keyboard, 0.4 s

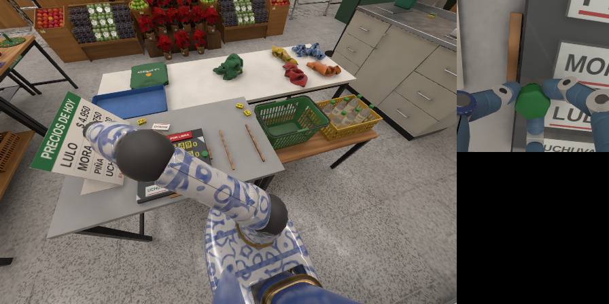R -402 615 304, 0 100 -2, 100 0 -9, 24, tips 0 -21 147, 19 7 146, -15 12 146. Base. Camera 668, 0 84 55, 100 0 0

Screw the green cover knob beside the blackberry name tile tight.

> z7 thumb -1 -13 4 index 13 3 4 middle -8 12 5
